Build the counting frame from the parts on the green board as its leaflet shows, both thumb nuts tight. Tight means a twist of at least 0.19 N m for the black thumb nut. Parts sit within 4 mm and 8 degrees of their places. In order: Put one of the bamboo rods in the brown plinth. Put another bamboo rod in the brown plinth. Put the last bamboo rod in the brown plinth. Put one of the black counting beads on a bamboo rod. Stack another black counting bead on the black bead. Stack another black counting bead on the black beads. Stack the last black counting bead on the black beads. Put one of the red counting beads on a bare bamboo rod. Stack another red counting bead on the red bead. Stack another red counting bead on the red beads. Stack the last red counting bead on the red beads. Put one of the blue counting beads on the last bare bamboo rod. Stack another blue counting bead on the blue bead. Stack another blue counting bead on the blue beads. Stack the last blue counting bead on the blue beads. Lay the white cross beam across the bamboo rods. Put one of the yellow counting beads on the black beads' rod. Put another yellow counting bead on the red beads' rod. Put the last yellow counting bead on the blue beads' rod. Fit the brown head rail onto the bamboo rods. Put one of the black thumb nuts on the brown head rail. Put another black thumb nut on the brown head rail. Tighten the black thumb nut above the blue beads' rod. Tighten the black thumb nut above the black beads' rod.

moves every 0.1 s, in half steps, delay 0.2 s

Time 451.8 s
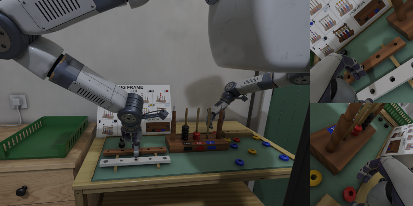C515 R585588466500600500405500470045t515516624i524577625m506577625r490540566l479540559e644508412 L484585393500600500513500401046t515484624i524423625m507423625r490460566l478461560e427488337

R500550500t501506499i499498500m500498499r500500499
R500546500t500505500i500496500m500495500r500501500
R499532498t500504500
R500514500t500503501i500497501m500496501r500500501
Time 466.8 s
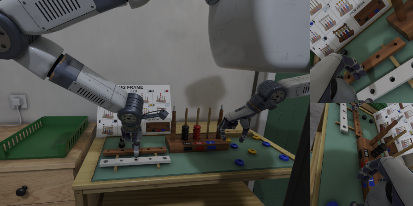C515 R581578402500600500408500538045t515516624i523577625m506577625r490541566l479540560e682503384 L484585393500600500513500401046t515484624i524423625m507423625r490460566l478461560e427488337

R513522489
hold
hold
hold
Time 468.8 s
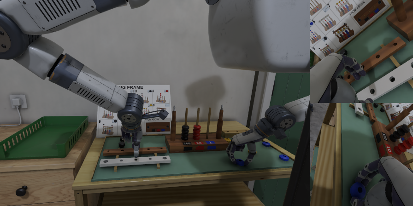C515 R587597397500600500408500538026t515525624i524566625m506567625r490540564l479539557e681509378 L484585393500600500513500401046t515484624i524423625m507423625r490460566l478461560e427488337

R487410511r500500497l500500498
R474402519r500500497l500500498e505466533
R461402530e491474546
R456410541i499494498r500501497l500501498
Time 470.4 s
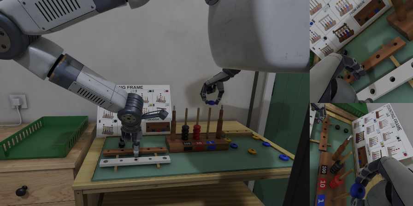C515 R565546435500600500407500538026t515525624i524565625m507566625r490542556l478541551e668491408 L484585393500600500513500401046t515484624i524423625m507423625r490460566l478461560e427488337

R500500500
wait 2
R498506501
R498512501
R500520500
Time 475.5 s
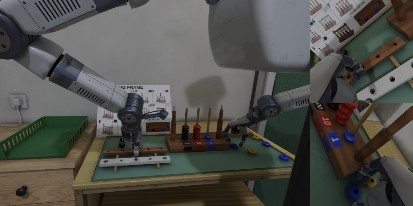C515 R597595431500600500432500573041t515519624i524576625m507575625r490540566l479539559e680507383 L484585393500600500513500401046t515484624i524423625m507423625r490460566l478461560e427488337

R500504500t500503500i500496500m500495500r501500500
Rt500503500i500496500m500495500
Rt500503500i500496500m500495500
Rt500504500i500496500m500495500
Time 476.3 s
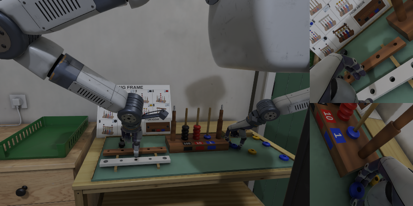C515 R597598431500600500432500574028t515523624i524567625m506566625r490540566l479539559e679509382 L484585393500600500513500401046t515484624i524423625m507423625r490460566l478461560e427488337

R500458500t501510498i499496499m500496499l501500497
R501428502500498500500i500495499m500495498r500500497e524458513
R500404500500496500500r500500497l501501498
R500390500500494500500t501509498m499494498l500500498
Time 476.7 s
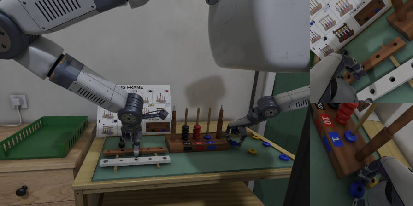C515 R597591431500600500432500573026t515526624i524568625m507566625r491540563l479539556e681505383 L484585393500600500513500401046t515484624i524423625m507423625r490460566l478461560e427488337

R499390498500494500500t501511497i499494498r499500497l500500498
R498390501500494500500t501513497m500493498l500500498
R495388503498494501500i499493498m500494498r500501497l500501498
R486390502498494501500l500501498
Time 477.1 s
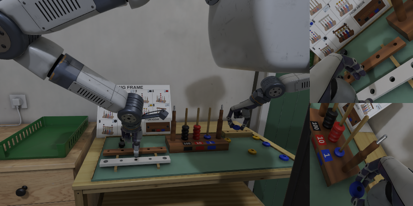C515 R597571431500600501430500571025t516526624i524568625m506565625r490540560l479540554e686496384 L484585393500600500513500401046t515484624i524423625m507423625r490460566l478461560e427488337

R473394504500492500500r500501498l500501498e501458526
R450408506499492498500e482478544
R426430512499490498500
R404462513498490501500r500501499l500501499
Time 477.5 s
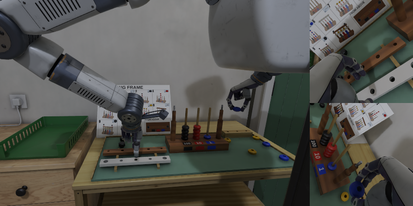C515 R593549431500600501426499568025t516526624i524568625m506565625r490541557l478541552e689487387 L484585393500600500513500401046t515484624i524423625m507423625r490460566l478461560e427488337

R395494517498490501500
R401516515500492500500
R418524511r499501500
R447520506501498502500
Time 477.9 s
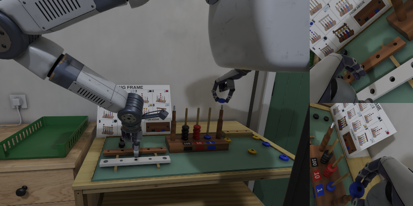C515 R574543434500600500422500562025t516526624i524568625m506565625r490542556l478542551e677490400 L484585393500600500513500401046t515484624i524423625m507423625r490460566l478461560e428488337

R477510502
R496504500
hold
hold
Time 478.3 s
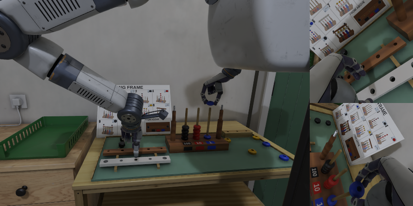C515 R565547435500600500421500561025t516526624i524568625m506565625r490543556l478542551e667496406 L484585393500600500513500401046t515484624i524423625m507423625r490460566l478461560e427488337

R502506504
R503514505
R504520505
R503526501
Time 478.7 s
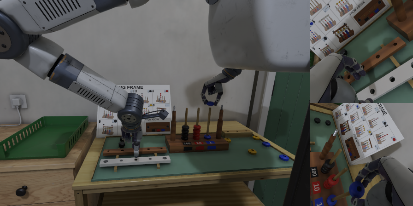C515 R565548435500600500421500561025t516526624i524568625m506565625r490543556l478542551e667497406 L484585393500600500513500401046t515484624i524423625m507423625r490460566l478461560e428488337

R502546499e496514495
R499566498
R498574501
R500570500t500510498i499495499m500496499
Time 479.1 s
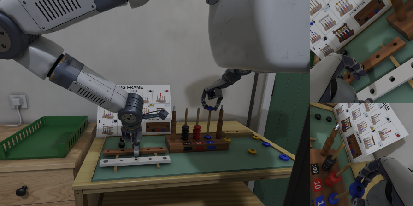C515 R566557436500600500421500561025t516526624i524568625m506565625r490543556l478542551e667500404 L484585393500600500513500401046t515484624i524423625m507423625r490460566l478461560e427488337

R500548500t500503500i500498500m500498500
R500522500t500499500i500501500m500501500
Rt500497500i500503500m500503500
Rt500495500i500505500m500505500
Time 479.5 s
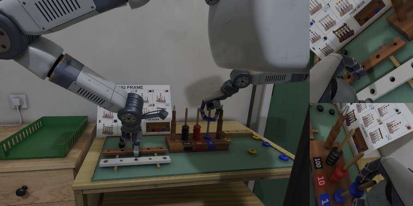C515 R566567436500600500421500561027t515525624i524568625m506565625r490543556l478542551e665504402 L484585393500600500513500401046t515484624i524423625m507423625r490460566l478461560e427488337

Rt500492500i500509500m500511500r500500503l500498503
Rt500494500i500506500m500509500r500499504l500499503
Rt500497500r500498507l501498506
Rl501499503
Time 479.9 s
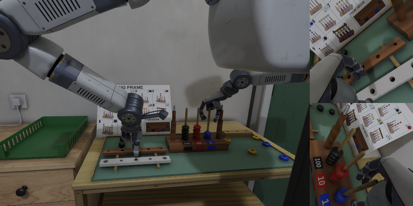C515 R566567436500600500421500561043t515517624i524577625m506575625r490542559l478541553e665504402 L484585393500600500513500401046t515484624i524423625m507423625r490460566l478461560e427488337

R502484499r500501503l501498503
R500454500r500500502l501499503
R502420499r500500502
R505396497
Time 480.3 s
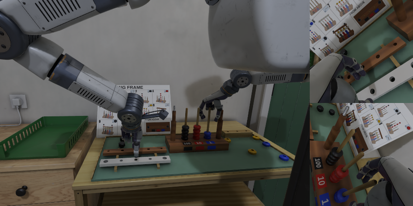C515 R566565436500600500421500561045t515517624i524577625m506577625r490541563l479539557e665504402 L484585393500600500513500401046t515484624i524423625m507423625r490460566l478461560e427488337

R522402485499502498500r500499501e529450508
R547436464e549456483
R573482449500504500500e570468451
R591518440
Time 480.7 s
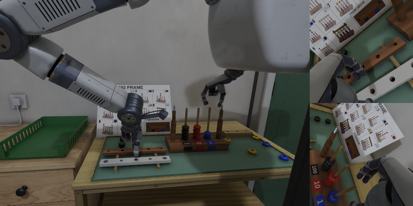C515 R569546434500600500421500562045t515517624i524577625m506577625r490540566l479539559e669496405 L484585393500600500513500401046t515484624i524423625m507423625r490460566l478461560e427488337

R596542445500502500500
R599556452499502498500
R598564464
R598568468500502500500
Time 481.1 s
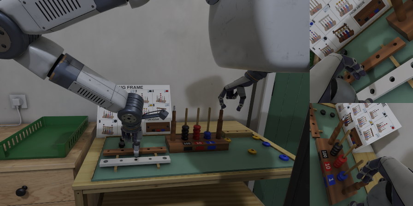C515 R586550423500600501423500563045t515517624i524577625m506577625r490540566l479539559e684491392 L484585393500600500513500401046t515484624i524423625m507423625r490460566l478461560e427488337

R597568471500504500500
R598568473
R598568473498504501500
R598570473
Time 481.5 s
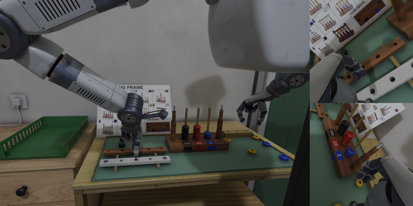C515 R608566416500600500424500565045t515517624i524577625m506577625r490540566l479539559e697482373 L484585393500600500513500401046t515484624i524423625m507423625r490460566l478461560e427488337

R600570472500502500500
R598568473502502499500
R590562474500504500500
R576554479
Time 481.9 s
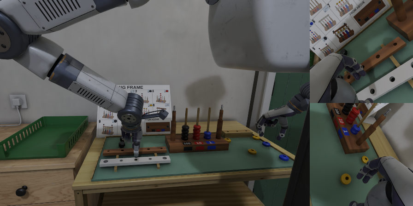C515 R628579410500600501425499566045t515517624i524577625m506577625r490540566l479539559e701477365 L484585393500600500513500401046t515484624i524423625m507423625r490460566l478461560e427488337

R553538485
R525518492
R506504499
hold
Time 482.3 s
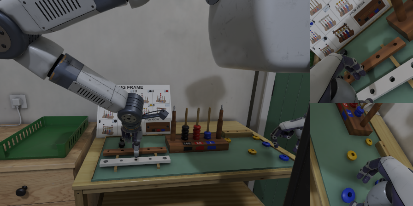C515 R639587407499600500426500567045t515517624i524577625m506577625r490540566l479539559e701476361 L484585393500600500513500401046t515484624i524423625m507423625r490460566l478461560e427488337

hold
R499520498
R499540498t500501500i499500500
R499552498t500506499i499498500m500497499
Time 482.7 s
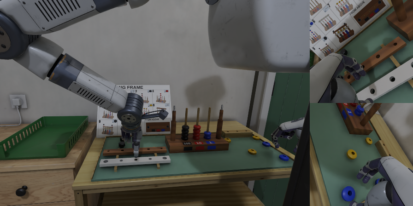C515 R640588407500600500426500567045t515517624i524577625m506577625r490540566l479539559e701477361 L484585393500600500513500401046t515484624i524423625m507423625r490460566l478461560e427488337

R500548500t500505500i500496500m500495500
R500532500t500504500i500496500
R498514501t500503500i500496500m500496500
Rt500503500i500496500m500495500
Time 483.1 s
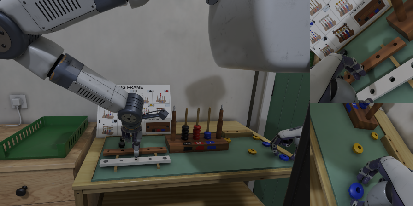C515 R640598407499600500426500567036t515522624i524573625m506573625r490540566l479539559e699485361 L484585393500600500513500401046t515484624i524423625m507423625r490460566l478461560e427488337

Rt500503500i500496500m500495500
R500500500t500503500i500496500m500496500
Rt500499500i500496500m501500500
Ri500496500m500501500
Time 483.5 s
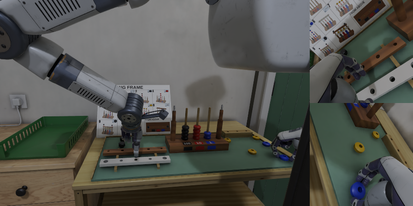C515 R639598407500600500426500567030t515524624i524569625m506568625r490540566l479539559e699486361 L484585393500600500513500401046t515484624i524423625m507423625r490460566l478461560e427488337

Rt500502500i500501500m500499500
Rt500509499i500499500m500496499r500500499l500501499
R494490501t500507499r500500497l500500497
R480470505t500506499i500497500m500495499
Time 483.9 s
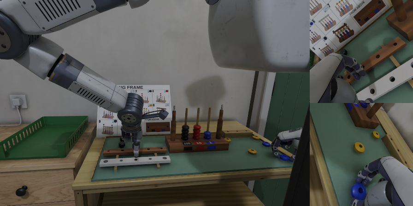C515 R639598407500600500426500567029t515524624i524567625m506568625r490540566l479539559e699486361 L484585393500600500513500401046t515484624i524423625m507423625r490460566l478461560e427488337

R457450512t500507498i499497499m500494498r500500497l501500497
R434440519499498498500t500509498i499496499m500493498r500500497
R417438522499496498500l501501498
R411438523r500500497l500501498
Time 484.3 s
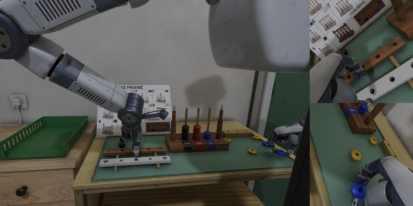C515 R634591408500600500426500567027t516525624i524566625m507568625r490540562l479539556e700483363 L484585393500600500513500401046t515484624i524423625m507423625r490460566l478461560e427488337

R410438521500496500500l500501498e485506543
R410436521t500510498r500501497l500501498e483510544
R412438525
R411438523498498501500
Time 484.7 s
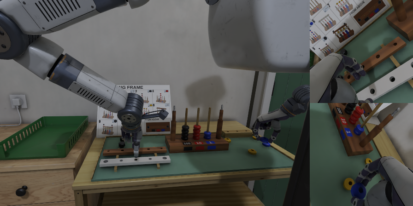C515 R616579413501600500424500565026t516525624i523566625m507567625r490540559l479540553e698483370 L484585393500600500513500401046t515484624i524423625m507423625r490460566l478461560e427488337

R409436524500496500500r500501499l500501499
R412438525500496500500
R410438526
R411438527501498502500m499494498r500501499
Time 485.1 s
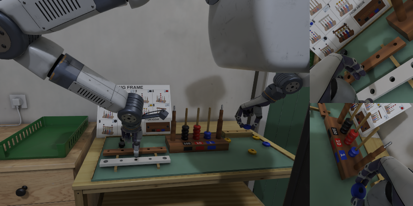C515 R598566418501600500423500564026t515525624i523566625m507567625r490541557l478541551e693487380 L484585393500600500513500401046t515484624i524423625m507423625r490460566l478461560e427488337

R412440534501496502500e442516573
R416442543
R419448553500498500500
R424452559500498500500
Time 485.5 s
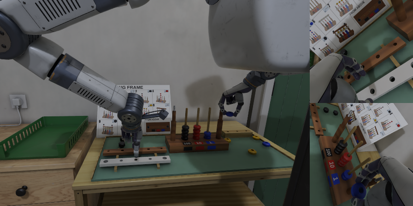C515 R581554424500600500422500562026t515525624i523566625m506567625r490542556l478542551e683492393 L484585393500600500513500401046t515484624i524423625m507423625r490460566l478461560e427488337

R438468552
R458490538500498500500
R478508519
hold
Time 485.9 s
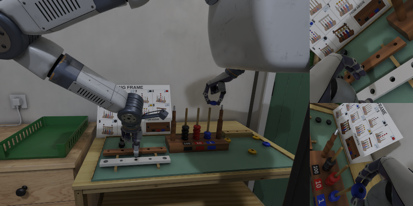C515 R567546434500600500421500561026t515525624i523566625m506567625r490542556l478542551e670492406 L484585393500600500513500401046t515484624i524423625m507423625r490460566l478461560e427488337

hold
hold
hold
R499506498
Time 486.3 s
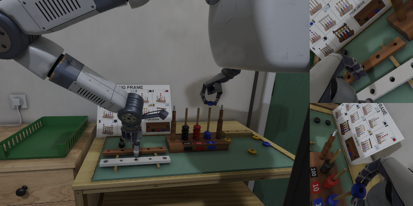C515 R565547436500600500421500561026t515525624i523566625m506567625r490542556l478542551e667493408 L484585393500600500513500401046t515484624i524423625m507423625r490460566l478461560e427488337

R498512496
R498520496
R499526498
R499546498
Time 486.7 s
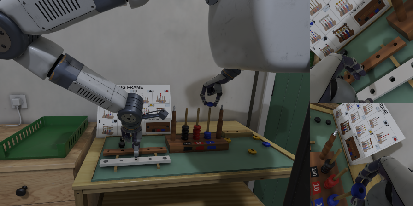C515 R565549435500600500421500561026t515525624i523566625m506567625r490542556l478542551e666494408 L484585393500600500513500401046t515484624i524423625m507423625r490460566l478461560e427488337

R499564498
R501574497e492528488
R503572496t499507498i500498499m500495498r500501499e492526488
R501548497t500502500i500499500m500498500r500501500
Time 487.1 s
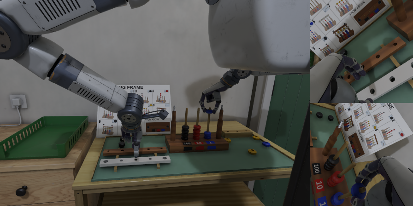C515 R565559435500600500421500561026t515525624i523566625m506567625r490542556l478542551e666498406 L484585393500600500513500401046t515484624i524423625m507423625r490460566l478461560e427488337

R499522498t500499500i500501500m500501500r500499500
Rt500497500i500503500m500503500r500499500
R500500500t500495500i500506500m500505500
R500500500t500492500i500509500m500509500r500499504l500499501
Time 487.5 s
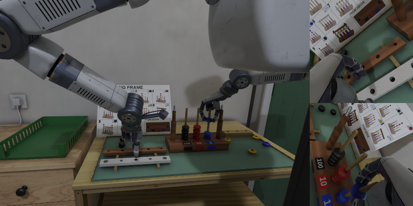C515 R565567435500600500421500561029t515524624i524567625m506569626r490542556l478542551e664502404 L484585393500600500513500401046t515484624i524423625m507423625r490460566l478461560e427488337

Rt500495500m500507500l501498505
Rr500499507l500499504
Rl500499503
R500484500i500501500r500500504l500500502
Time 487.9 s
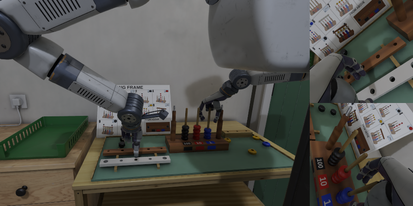C515 R565567435500600500421500561044t515517624i524576625m506577626r490541561l479540555e664502404 L484585393500600500513500401046t515484624i524423625m507423625r490460566l478461560e427488337

R500456500500504500500m500499500
R503424501500508500500r500500502l500500502
R510404502500510500500
R532408507500512500500l500500502
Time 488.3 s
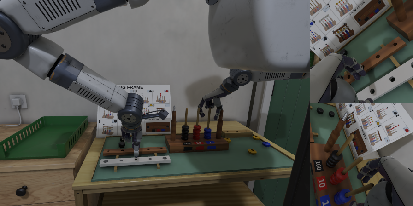C515 R565559435500600500422500563045t515517624i524577625m506577626r490540565l478540557e666499405 L484585393500600500513500401046t515484624i524423625m507423625r490460566l478461560e427488337

R566436513500518500500l501499502e552450484
R592474516499522498500e568458462
R608504517499522498500
R609528514500520500500
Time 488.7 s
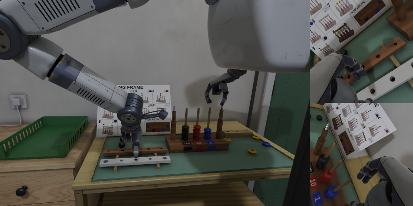C515 R574546436500600500429500570045t515517624i524577625m506577626r490540566l479539559e671493404 L484585393500600500513500401046t515484624i524423625m507423625r490460566l478461560e427488337

R609544510500520500500
R602556504500520500500
R595566499500520500500
R592572498500520500500
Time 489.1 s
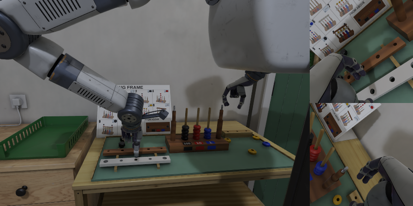C515 R598553439500600500441500581045t515517624i524577625m506577626r490540566l479539560e688487389 L484585393500600500513500401046t515484624i524423625m507423625r490460566l478461560e427488337

R589572495500520500500
R591574496500520500500
R592576493500520500500
R590574494502520499500e513496472
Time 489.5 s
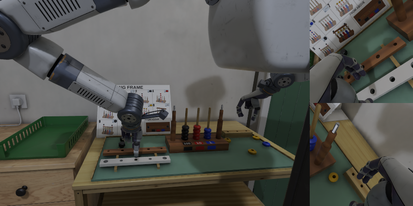C515 R616568438500600500453500588045t515517624i524577625m506577626r490540566l479539560e694486378 L484585393500600500513500401046t515484624i524423625m507423625r490460566l478461560e427488337

R590574494501520497500
R582566496499518498500
R569556496500516500500
R547538497500510500500
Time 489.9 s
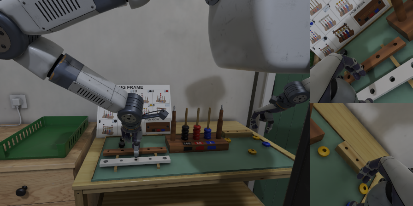C515 R634582437500600500465500594045t515517624i524577625m506577626r490540566l479539560e696486373 L484585393500600500513500401046t515484624i524423625m507423625r490460566l478461560e427488337

R524520499
R504504500500502500500
hold
hold
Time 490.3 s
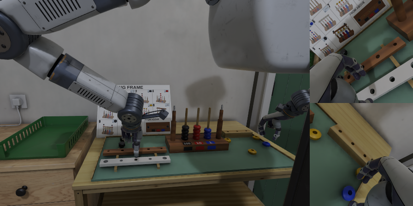C515 R640588437500600500470500595045t515517624i524577625m506577626r490540566l479539560e696487371 L484585393500600500513500401046t515484624i524423625m507423625r490460566l478461560e427488337

R498520501
R498540501t500501500m500499499
R497552499t500505500i500498500m500497499r500500499l500500499
R500548500i500496500m500495500r499500500l500501500
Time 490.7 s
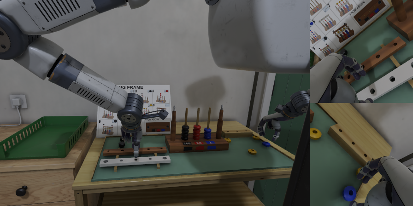C515 R640590437500600500470500595045t515517624i524577625m506577626r490540566l479539560e696487372 L484585393500600500513500401046t515484624i524423625m507423625r490460566l478461560e427488337

R500532500t500505500i500495500
R500514500t500504500i500496500m500496500
Rt500504500i500496500m500495500
Rt500504500i500496500m500495500
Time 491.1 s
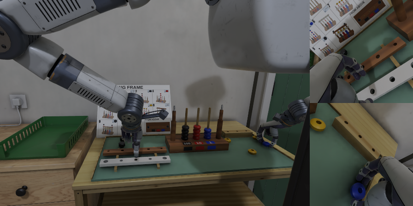C515 R640598437500600500470500595034t515523624i524572625m506571625r490540566l479540560e693494372 L484585393500600500513500401046t515484624i524423625m507423625r490460566l478461560e427488337

Rt500504500i500496500m500495500l500499500
Rt500499500i500496500m501500500
Ri500496500
Rt500504499i500499500m500498499
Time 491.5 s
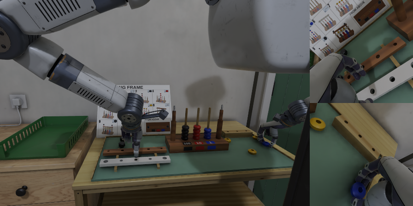C515 R640598437500600500470500595029t515524625i524568625m506568626r490540566l478539560e693494372 L484585393500600500513500401046t515484624i524423625m507423625r490460566l478461560e427488337

Rt501511498i500499499m500495498r500500499l501501499
R495486498r500500497l501500497
R485456496500496500500t500511498i499496499m500494499l501500497
R463432489500492500500m499494498r500500497l501500497
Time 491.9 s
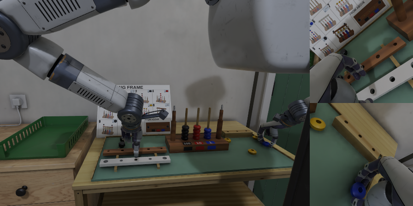C515 R640598437500600500470500595027t516525624i524567625m507568625r490540566l479539559e693494372 L484585393500600500513500401046t515484624i524423625m507423625r490460566l478461560e427488337

R435424480500484500500i499495499m499493498r500500497l501501497
R412426474500478500500t501511498
R406426475500478500500t501512497m500493498r500500497l500500498
R403426474500478500500t501514497i499494499m500492498r500501497l500500498e493492526
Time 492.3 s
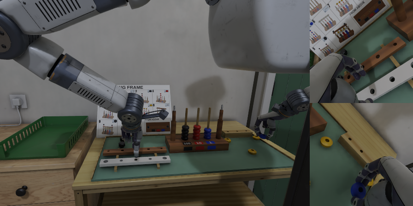C515 R628583433500600500461500592026t515526624i523567625m506568625r490540561l479540555e695488373 L484585393500600500513500401046t515484624i524423625m507423625r490460566l478461560e427488337

R405428473500478500500t501515496m500492497l500500498
R405428473500476500500r500501498l500501498
R405428473498476501500r500501498
R403426474498478501500l500501499
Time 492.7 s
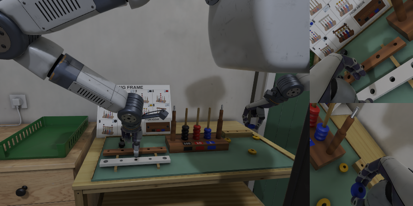C515 R609568428500600501447500585026t516526624i523567625m506567625r490541558l479540552e693488378 L484585393500600500513500401046t515484624i524423625m507423625r490460566l478461560e427488337

R403426474500478500500
R399430484500476500500t500514496r500501499l500501499
R397438503500476500500e438518579
R396452528498476501500
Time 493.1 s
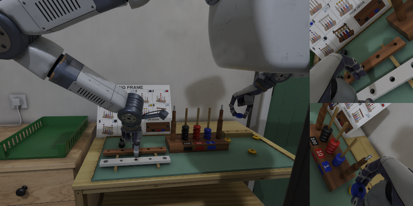C515 R589554423500600501434500575026t515526624i523567625m506568625r490542557l478541551e686492388 L484585393500600500513500401046t515484624i524423625m507423625r490460566l478461560e427488337

R399468553498476501500
R414482561500480500500
R438496550500486500500
R466504530501492502500
